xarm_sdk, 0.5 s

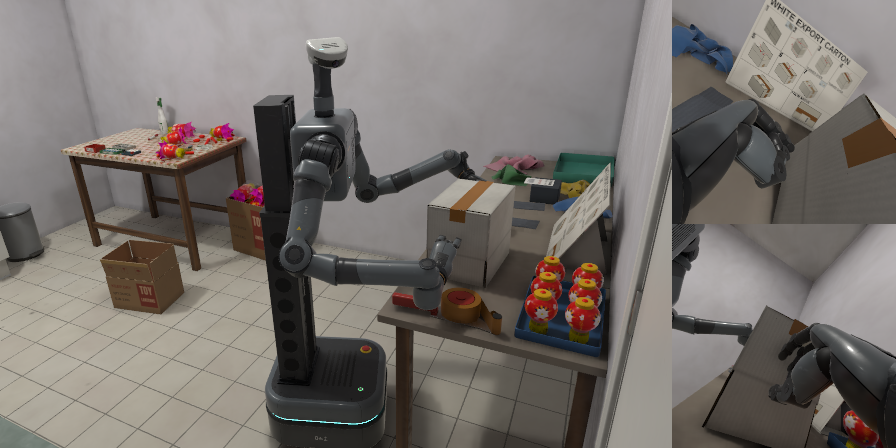R 421 -221 125, 20 87 -45, 29 39 88, 24, tips 17 19 124, 26 77 125, 6 41 109, -15 79 121. L 594 150 138, -2 -90 -43, -97 -9 23, 0, tips 24 -44 80, 23 -47 124, 6 -44 75, -13 -41 67. Base. Camera 325 -1570 820, -15 90 -40, 99 14 -5
right.set_servo_cartesian([421.5, -220.5, 125.5, 117.3, -9.9, 162.2])
right.set_gripper_position(209)
right.move_thumb(16.8, 18.8, 123.9)
right.move_index(26.3, 76.9, 124.7)
right.move_middle(5.6, 40.8, 109.5)
right.move_ring(-15.4, 78.5, 120.8)
left.set_servo_cartesian([593.7, 149.9, 138.4, 152.1, -60.6, -60.2])
left.set_gripper_position(0)
left.move_thumb(23.6, -44.1, 80.4)
left.move_index(23.5, -47.3, 123.8)
left.move_middle(5.6, -43.7, 75.2)
left.move_ring(-13.1, -40.6, 66.6)
base.move(0.0, 0.0, 0.0)

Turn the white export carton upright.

right.set_servo_cartesian([440.4, -191.5, 125.9, 117.3, -9.9, 161.7])
right.set_gripper_position(211)
right.move_thumb(16.9, 18.7, 123.8)
right.move_index(26.1, 76.7, 124.7)
right.move_middle(5.6, 41.5, 109.7)
right.move_ring(-15.1, 78.2, 120.9)
left.set_servo_cartesian([586.6, 93.2, 138.1, 151.9, -60.5, -60.6])
left.move_thumb(23.6, -44.3, 80.1)
left.move_index(23.7, -47.1, 124.0)
left.move_middle(5.6, -43.5, 75.4)
left.move_ring(-13.0, -40.3, 67.2)
